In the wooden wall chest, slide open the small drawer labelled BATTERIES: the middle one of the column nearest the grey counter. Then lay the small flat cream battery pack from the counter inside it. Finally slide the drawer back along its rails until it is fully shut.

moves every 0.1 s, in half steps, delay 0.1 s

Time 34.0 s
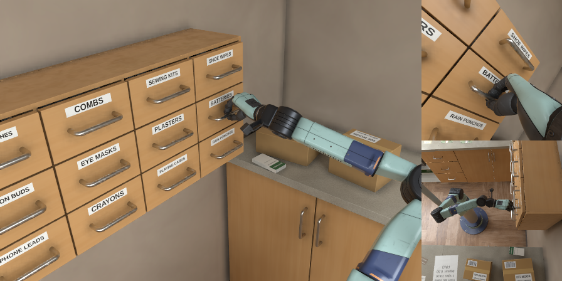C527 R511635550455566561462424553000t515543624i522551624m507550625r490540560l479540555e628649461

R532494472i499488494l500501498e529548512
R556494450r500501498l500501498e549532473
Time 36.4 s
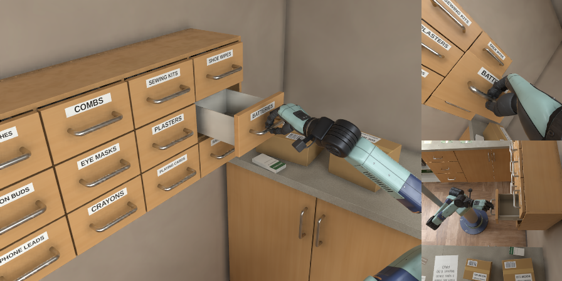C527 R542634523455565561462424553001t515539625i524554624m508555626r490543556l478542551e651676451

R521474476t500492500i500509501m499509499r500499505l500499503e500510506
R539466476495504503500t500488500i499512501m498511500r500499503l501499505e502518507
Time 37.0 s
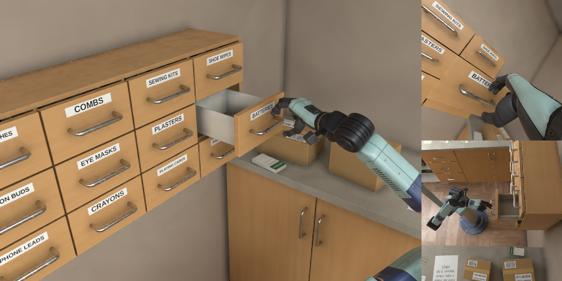C527 R550628520455566560466425557060t515510625i524586626m506585625r490540564l479539558e652679451

R577556592467526530500t500497500r500501501l500500501e510536498
R565576600465526528500r500501501e506534502
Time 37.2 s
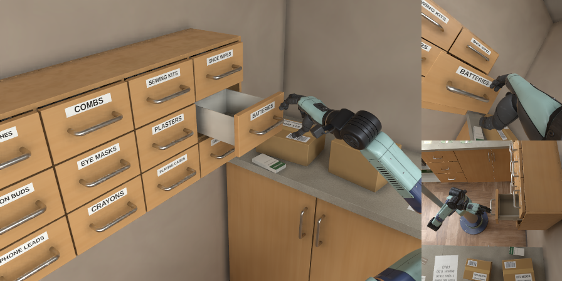C527 R556629525454567558475427564074t515503624i523592625m506592625r490539565l479539559e653682451

R555590608464526527500e503526505
R540598610464526524500r500500501e500508503
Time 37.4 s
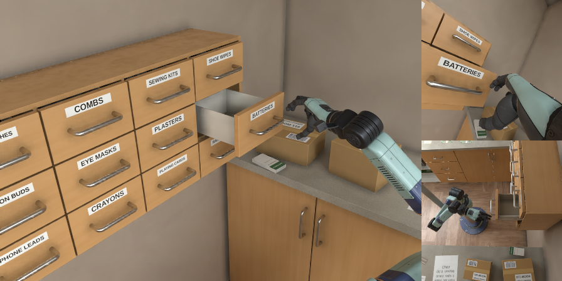C527 R562634532452568555485432572076t515502624i524592626m506592625r490540565l479539559e654685451

R532604614462524523500e497488500
R520604615462522520500e494458492
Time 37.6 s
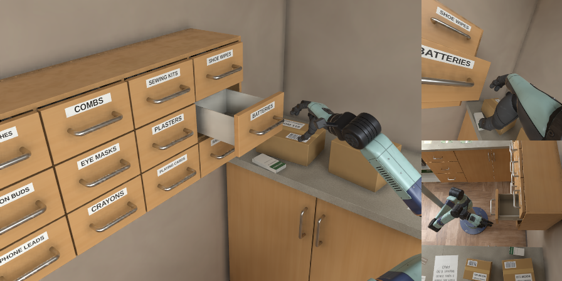C527 R565642540451570551495439579076t515501624i524592626m506592625r490540566l479539559e654687452

R515606615462522520500e488432487
R512606615462522520500e479410487
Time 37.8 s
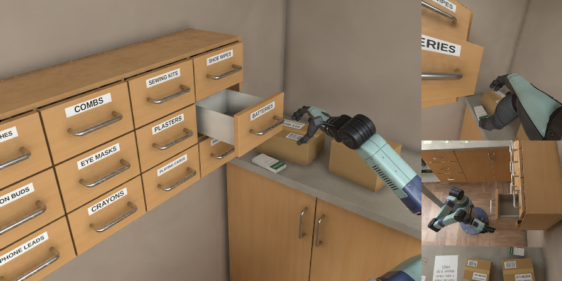C527 R567650549449572547503447585076t515502624i524592626m506592625r490540566l479539559e653685452

R510606614465522520500e470406498
R510606614465524520500e461432524
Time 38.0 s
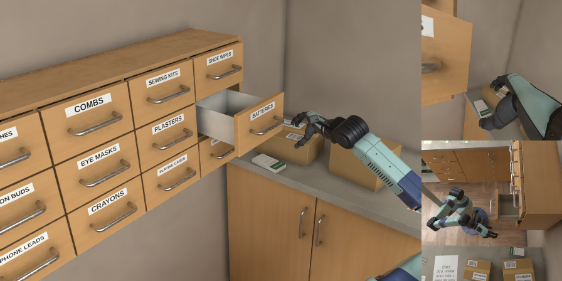C527 R567658558448574542510456589076t515502624i524592626m506592625r490540566l479539559e652679451

R509606613466524518500
R502608612466526515500
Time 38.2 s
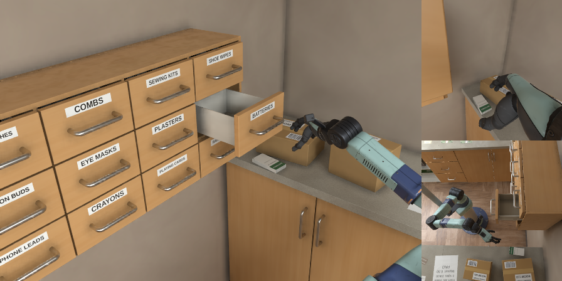C527 R568666566446575538517466592076t515502624i524592626m506592625r490540566l479539559e650673451

R493610610467528511500
R478610605471534504500
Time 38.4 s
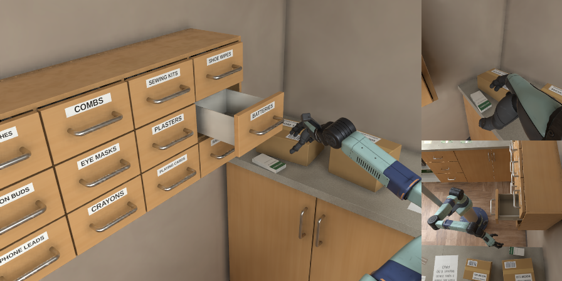C527 R569674575445576534524475594076t515502624i524592626m506592625r490540566l479539559e646671456

R465608599475538495500e418484590
R457600590481540489500e409480588
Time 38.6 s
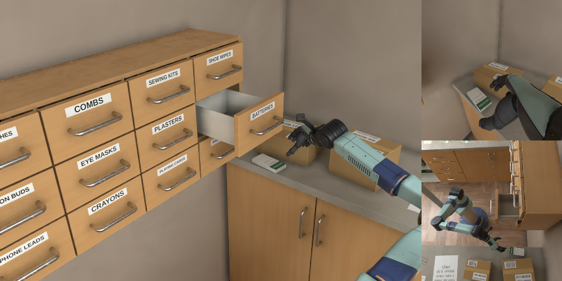C527 R568683583446578532532484593076t515502624i524592626m506592625r490540566l479539559e641671463

R455590577485538484500e407484584
R462570560489532485500
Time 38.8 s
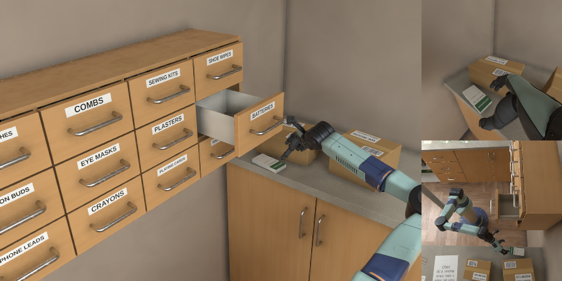C527 R565691590450581532541489591076t515502624i524592626m506592625r490540566l479539559e635670470

R471552543492524488500
R482530527
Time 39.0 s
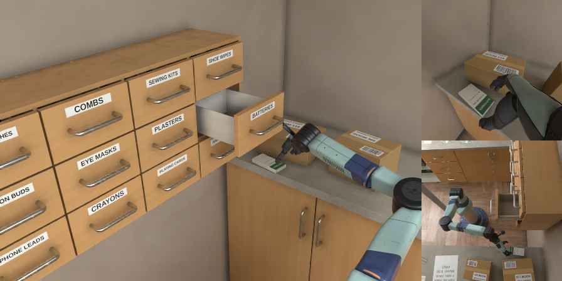C527 R562698595457584533549491587076t515502624i524592626m506592625r490540566l479539559e628669476

hold
R496506505498504499500
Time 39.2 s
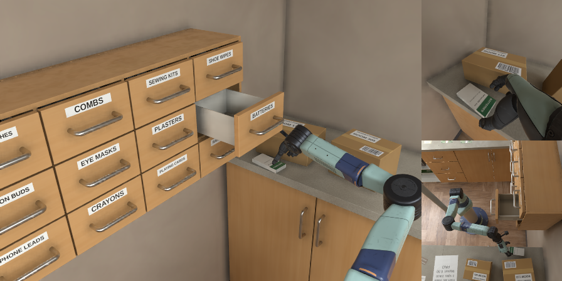C527 R560701598461585534553491584076t515502624i524592626m506592625r490540566l479539559e624669479

hold
hold
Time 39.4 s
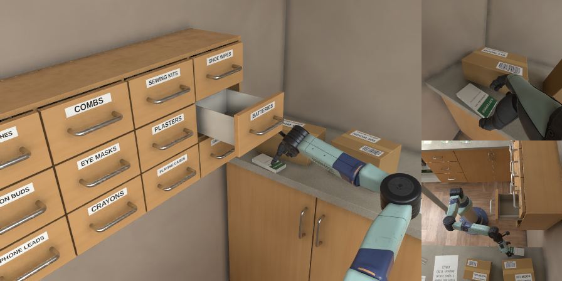C527 R560701599461586534554491584076t515502624i524592626m506592625r490540566l479539559e623669479

hold
R493506505497504495500
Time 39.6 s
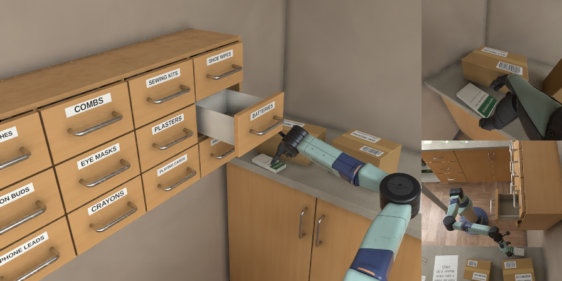C527 R560702599462586534554491583076t515502624i524592626m506592625r490540566l479539559e623668480

R485514511494510492500
R476528522488518487500
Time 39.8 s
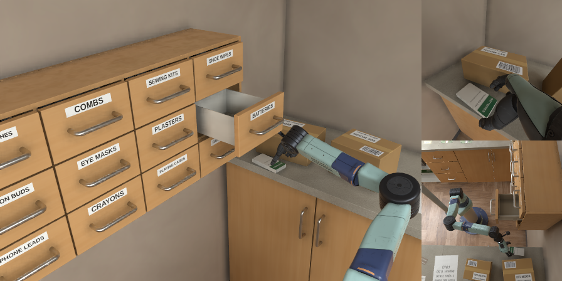C527 R559702599463587534555491583076t515502624i524592626m506592625r490540566l479539559e623668480

R471538533485522484500
R474546543482524484500
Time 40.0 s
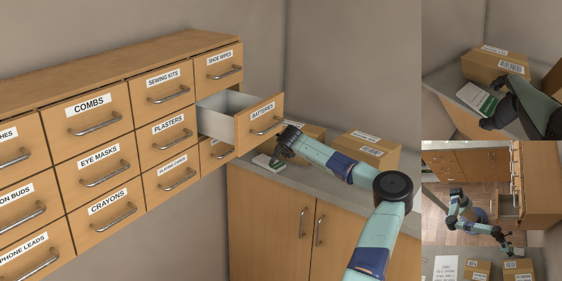C527 R558704601467589532558492581076t515502624i524592626m506592625r490540566l479539559e619668482

R477550546480520486500
R483546541482516490500
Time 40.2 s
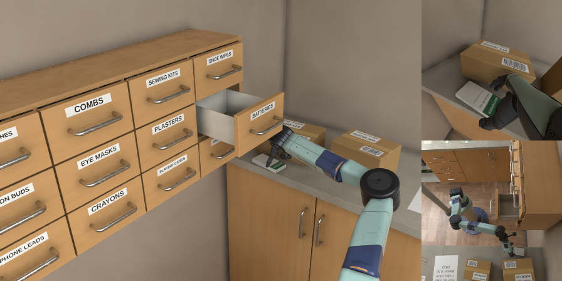C527 R556708604473591530563493577076t515502624i524592626m506592625r490540566l479539559e612668486

R487540531485512493500
R493526520
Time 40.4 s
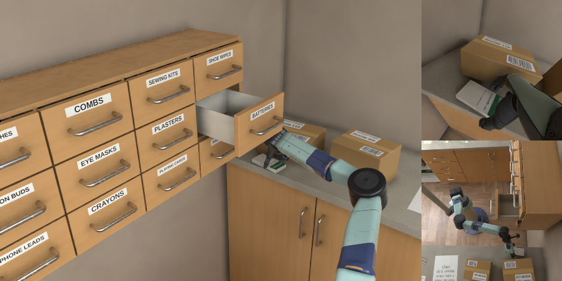C527 R555712607476594526566496575076t515502624i524592626m506592625r490540566l479539559e605670490

hold
R499508504
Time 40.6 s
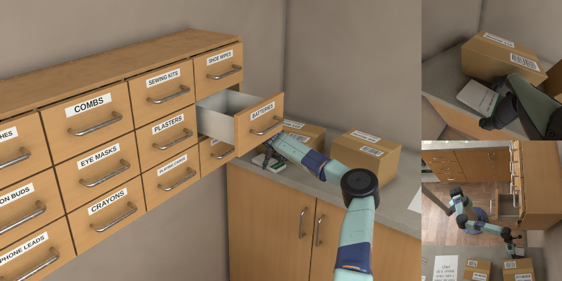C527 R554714608478594525567497574076t515502624i524592626m506592625r490540566l479539559e601672493

hold
hold
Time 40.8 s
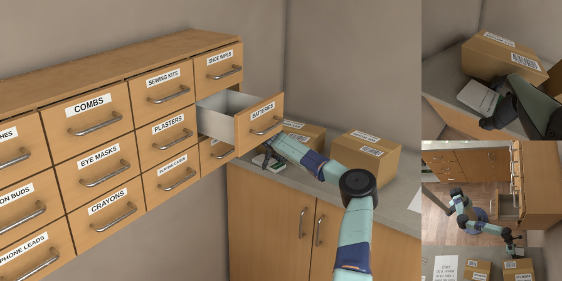C527 R554714609478595524568497574076t515502624i524592626m506592625r490540566l479539559e600672493

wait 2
Rt500505500i500496500m500495500
hold
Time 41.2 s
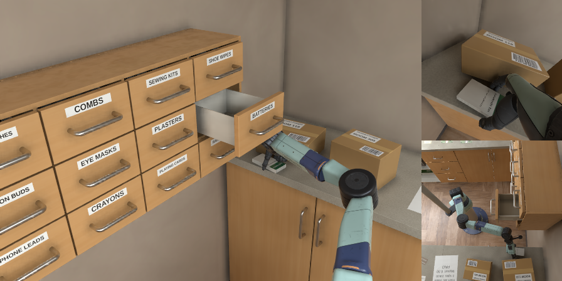C527 R554714609478595524568497573076t515502624i524592626m506592625r490540566l479539559e600672493

R500502500t500505500i500496500m500495500
Rt500505500i500496500m500495500
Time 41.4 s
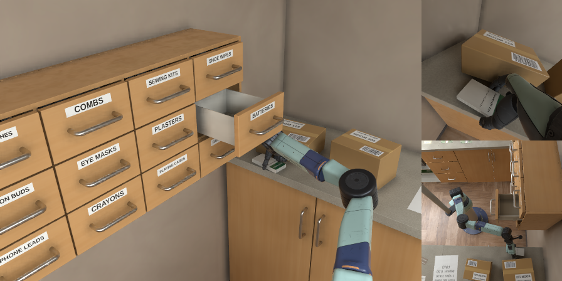C527 R554714609478595524568497573069t515505624i524589626m506589625r490540566l479539559e600672493

Rt500505500i500496500m500495500
R500500500t500505500i500496500m500495500
